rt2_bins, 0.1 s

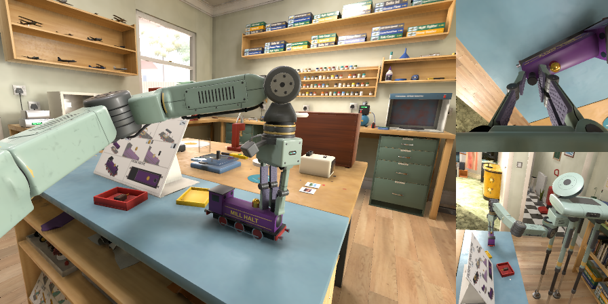R 697 -137 88, 0 0 -100, 45 90 0, 23. Base. Camera 258 -315 294, 80 56 -20, 57 -82 2

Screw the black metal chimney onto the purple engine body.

0 128 128 128 128 128 173 206 128 128 128
